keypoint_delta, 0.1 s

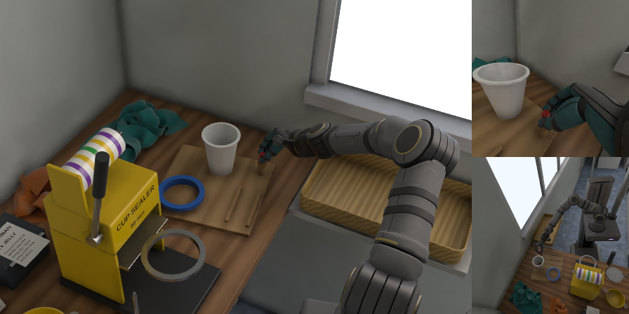R 88 990 1110, -58 81 3, -1 -4 100, 12, tips 12 26 106, 18 51 105, 3 50 106. Base. Camera 1063, 1 67 74, 100 -2 0

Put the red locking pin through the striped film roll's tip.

R500473499500501505500501496t500502500i500499500m500499500 B500500500
